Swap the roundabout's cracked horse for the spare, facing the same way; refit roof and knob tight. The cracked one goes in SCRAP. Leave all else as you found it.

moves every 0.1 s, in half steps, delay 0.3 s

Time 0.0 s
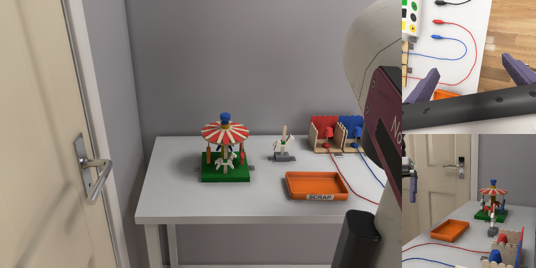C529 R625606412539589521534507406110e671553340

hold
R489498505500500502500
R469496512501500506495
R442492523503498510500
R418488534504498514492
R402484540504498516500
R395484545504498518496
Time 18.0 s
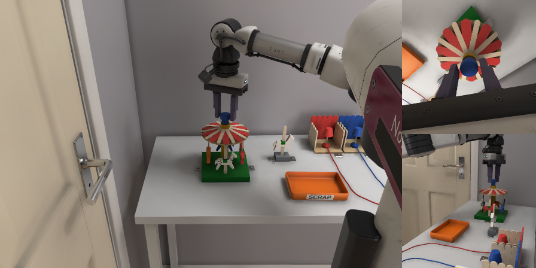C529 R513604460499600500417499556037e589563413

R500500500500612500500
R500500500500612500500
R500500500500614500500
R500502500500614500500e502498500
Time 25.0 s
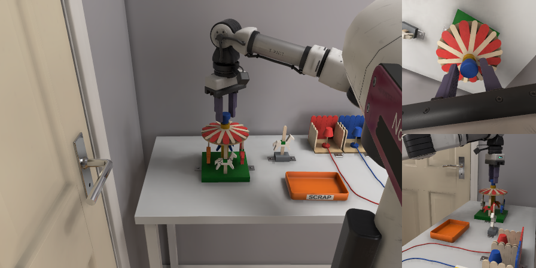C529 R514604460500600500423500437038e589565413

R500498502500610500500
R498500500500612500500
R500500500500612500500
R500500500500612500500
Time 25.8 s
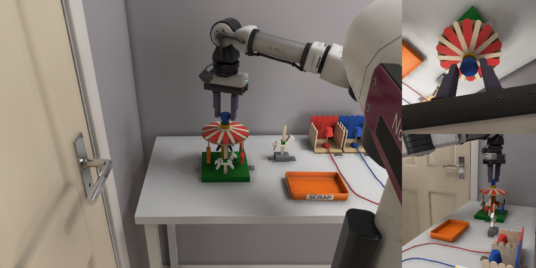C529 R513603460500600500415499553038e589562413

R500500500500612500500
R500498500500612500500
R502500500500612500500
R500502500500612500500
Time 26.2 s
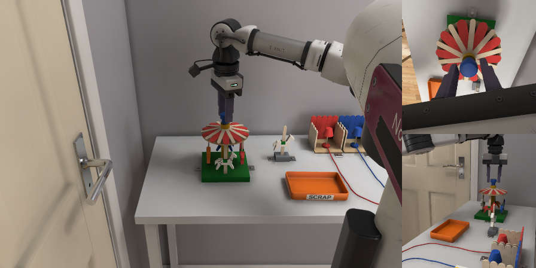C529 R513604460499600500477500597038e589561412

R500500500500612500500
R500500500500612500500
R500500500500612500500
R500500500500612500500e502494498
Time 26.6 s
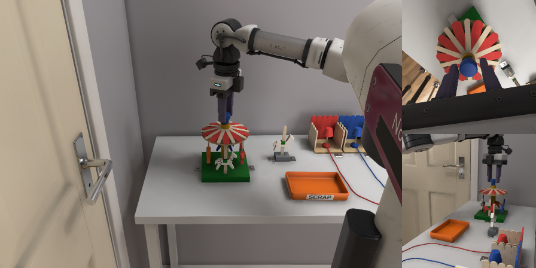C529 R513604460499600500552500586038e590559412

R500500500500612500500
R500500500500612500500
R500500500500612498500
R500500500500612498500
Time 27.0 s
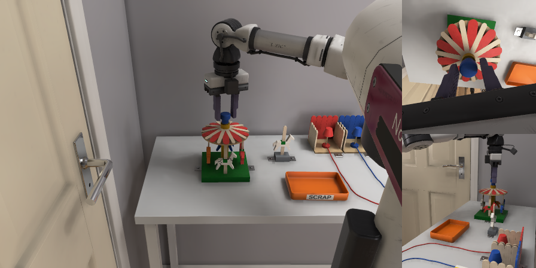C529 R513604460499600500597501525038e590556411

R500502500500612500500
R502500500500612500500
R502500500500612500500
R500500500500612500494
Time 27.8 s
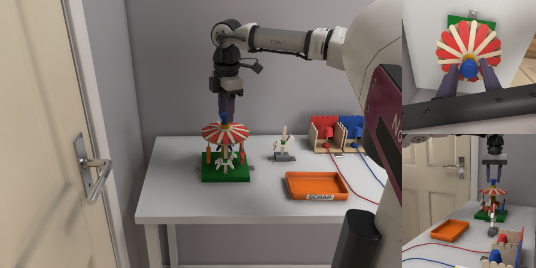C529 R513604460499600501526501404038e589551409

hold
R500500500500500500486
hold
hold
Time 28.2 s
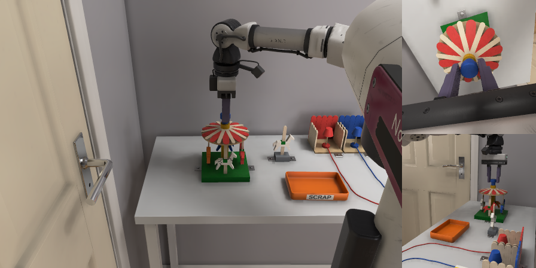C529 R513604460499600501496501400032e589549408

hold
R500500500500476500500
R500500500500436500500
R500500500500402500500
R500500500500390500500
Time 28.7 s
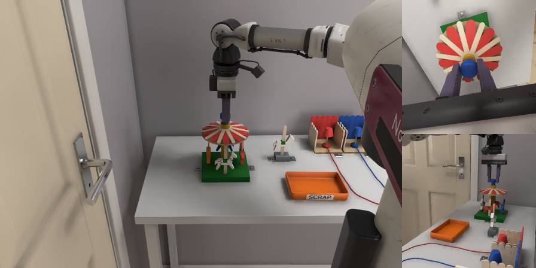C529 R513604460499600501495501400028e589549408

R500500500500388500500
R500500500500388500500
R500498500500388500500
R500498498500388500500
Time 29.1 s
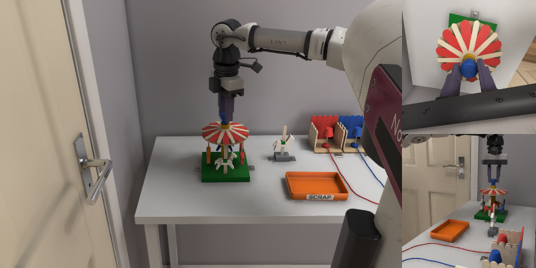C529 R513604460499600501550501413028e589551409

R500498498500388500500
R500498498500386500500
R502498498500386500500
R502498498500388500500
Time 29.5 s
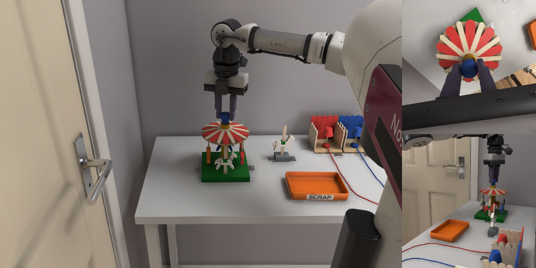C529 R513604460499600501596501473028e590555410

R502498498500388500500
R502498498500388500500
R502498498500388500500
R502498500500388500500
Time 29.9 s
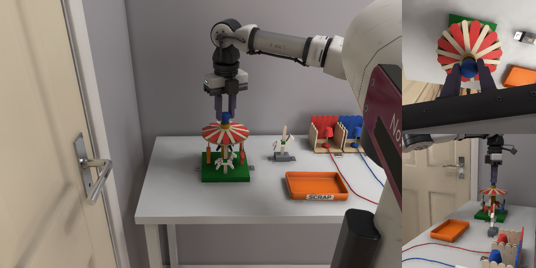C529 R513604460499600501587501549028e590557411

R504496500500388500500
R504496500500388500500
R504496500500388500500
R504496500500388498500
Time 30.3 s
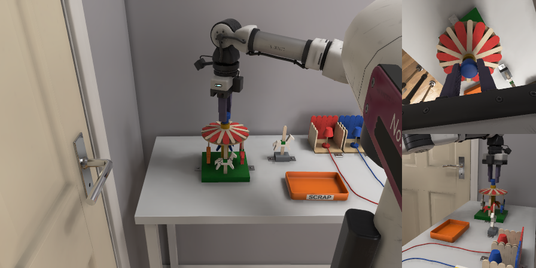C529 R513604460499600501528500596028e590560412

R502496502500388500500
R502496502500388500500
R502496502502388500500
R502496502502388500500
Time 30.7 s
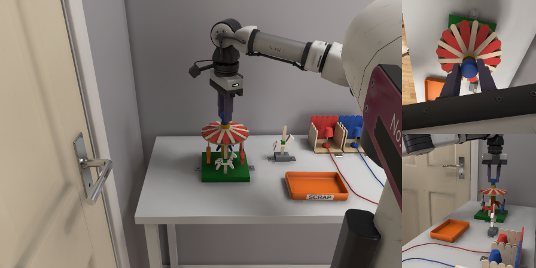C529 R513604460499600500453499588028e590561412

R502496502502388500500
R502496502500388500500
R502496504500388500500
R500496504502388500500
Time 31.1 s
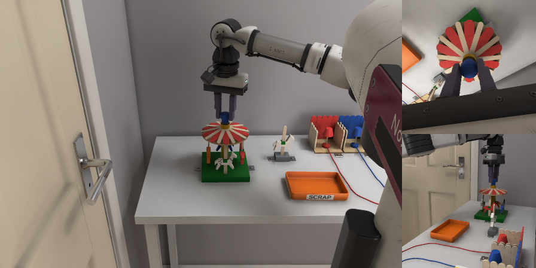C529 R513604460499600500405499530028e589563413

R500494502502412502500
R500494502502452502500
hold
hold
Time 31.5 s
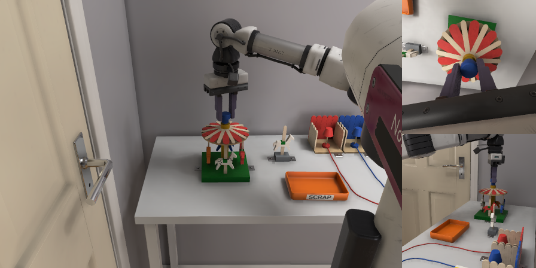C529 R513604460500600500411500454028e589564413

hold
R500500500500500500500
hold
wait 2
R500500500500500500510
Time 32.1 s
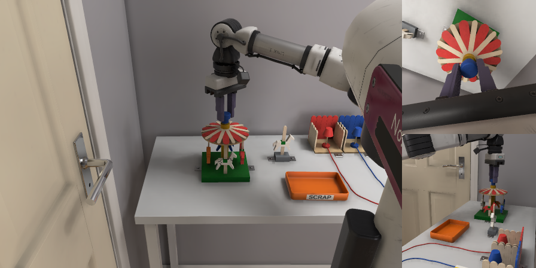C529 R513604460500600500423500436028e589565413

R500500500500500500509
hold
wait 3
R500498500500518500500
R500496502500558500500
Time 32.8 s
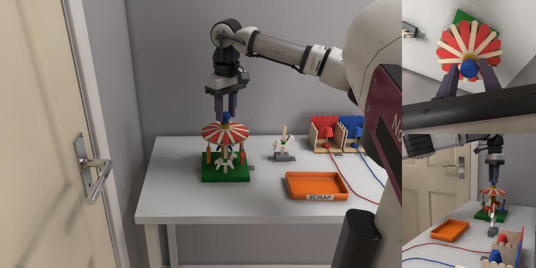C529 R514604460500600500423500436037e589565413

R500496502500592500500
R498498502500608500500
R500500500500612500500
R500500500500614500500
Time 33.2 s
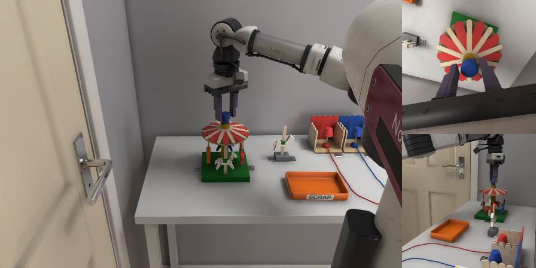C529 R514603460499600500410500457037e589564413

R500500500500612500500
R500500500500612500500
R500502500500612500500
R500502500500612500500
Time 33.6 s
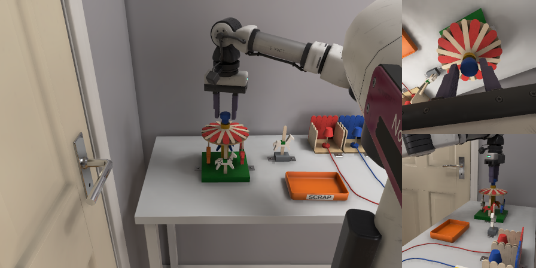C529 R513603460499600500405499533037e589562413

R500500500500612500500
R500498500500612500500
R500500500500612500500
R500500500500612500500
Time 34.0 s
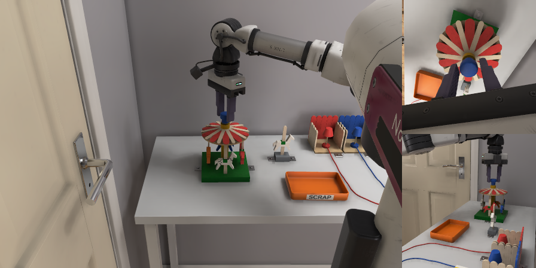C529 R513604460499600500455499589037e590561412

R500500500500612500500
R502500500500612500500
R500502500500612500500
R500500500500612500500
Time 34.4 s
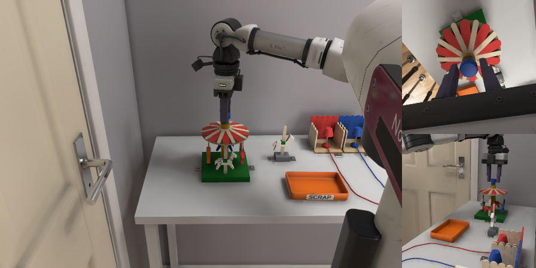C529 R513603460499600500531500595037e590559412

R500500500500612500500
R500500500500612500500
R500500500500612500500
R500500500500612500500
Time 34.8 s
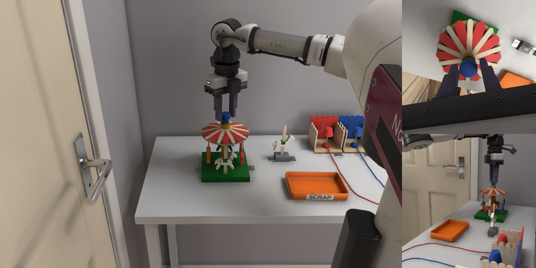C529 R513604460499600501589501546037e590556411

R500500500500612500500
R500500500500612500500e498492498
R500500500498612500500
R502502500498612500500
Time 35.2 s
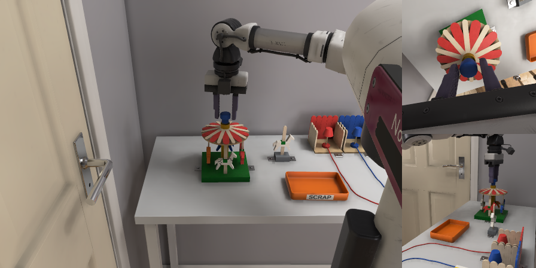C529 R513604460499600501596501471037e590553410

R502502500500612500495
R500500500500612498500
R500500500500596498500
R498500500500558500500
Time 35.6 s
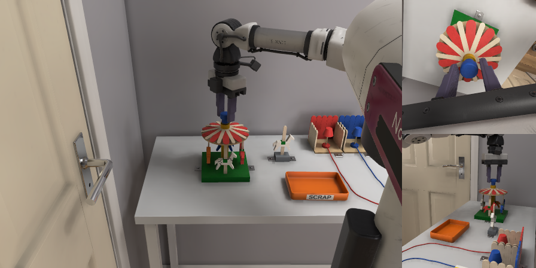C529 R513604460499600500548501412037e589551409

hold
hold
R500500500500498500486
hold
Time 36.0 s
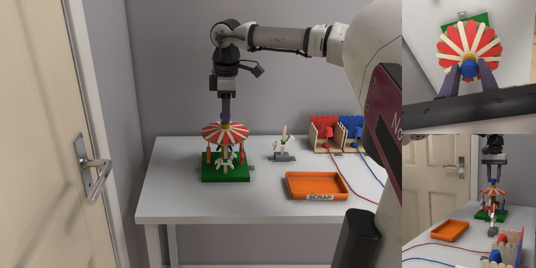C529 R513604460499600501495501400032e588548408

hold
hold
R500500500500484500500
R500500500500444500500
R500498500500406500500
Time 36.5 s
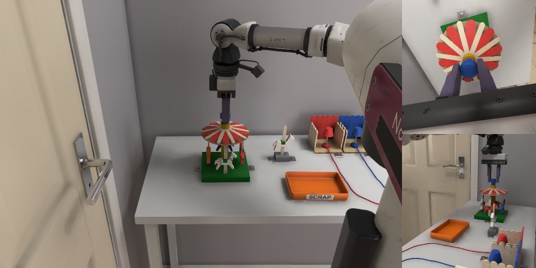C529 R513604460499600501496501400028e589548408

R500498500500388500500
R500498500500386500500
R500498500500384500500
R500498500500384500500
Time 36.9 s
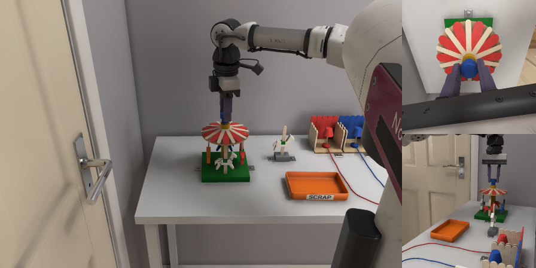C529 R513604460499600501529501404028e589550409

R500498500500386500500
R500498498500386500500
R502498498500386500500
R502496498500384500500
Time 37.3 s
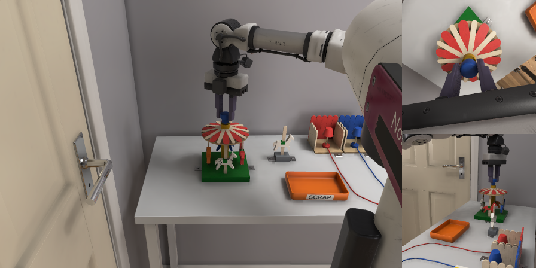C529 R513604460499600501589501454028e589553410

R502496498500384500500
R502496498500386500500
R502496498500386500500
R502496500500386500500
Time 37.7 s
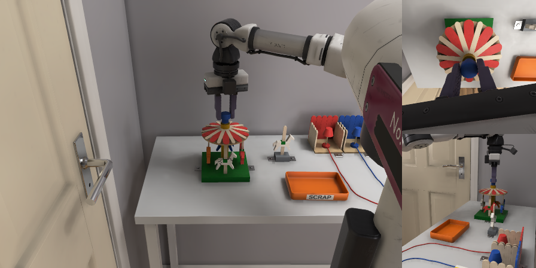C529 R513604460499600501595501531028e590556411

R502496500500384500500
R502496500500384500500
R502496500500386500500
R502494500500386500500
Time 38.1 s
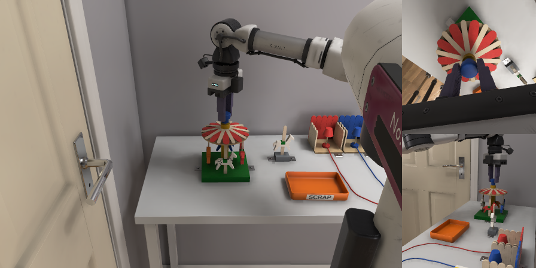C529 R513604460499600501545500589028e590558412

R502494500500386500500
R502494502500402500500
R502496500500442500500
hold
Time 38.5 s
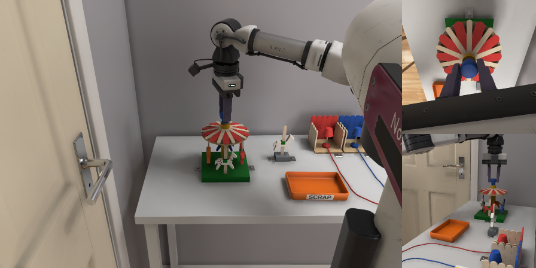C529 R513604460499600501467499595028e590561412

hold
hold
R502482500
R501466494500502498500
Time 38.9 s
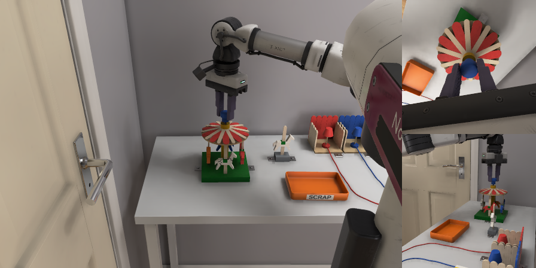C529 R513603460499600500429499571028e590561412

R498470466500510498500
R490492435500518500500
R490520415500526500500
R489540407498528500500
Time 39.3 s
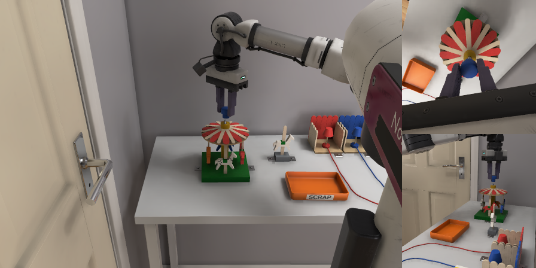C529 R514599459499600500430499571028e589560412

R489556407498530500500
R489564413498532500500
R491574423500532500500
R494584434500532500500
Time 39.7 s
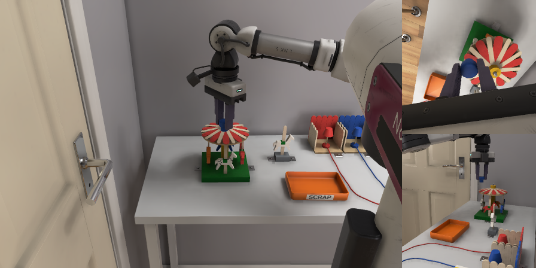C529 R511604442500600501444499583028e595559411

R496596454498532500500
R497600472498530500500
R498598486498522500500
R497590494500512502500
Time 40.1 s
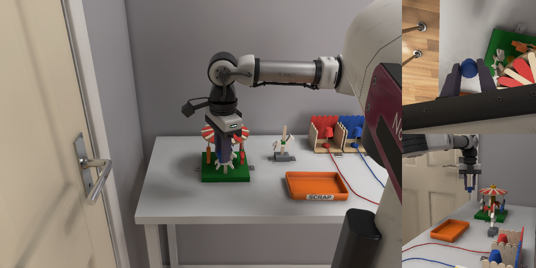C529 R510619427500600501463499593028e599563412

R500568498
R500546498
R500522500
hold
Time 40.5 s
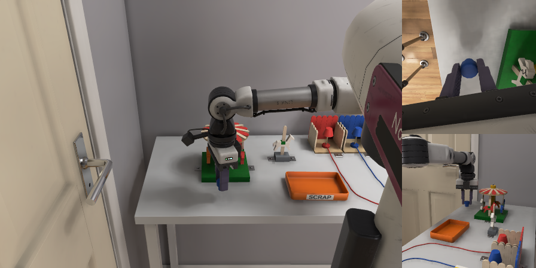C529 R509638425499600500476500597028e599572413

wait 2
R500502500
R500506500
R500510500
R500510500
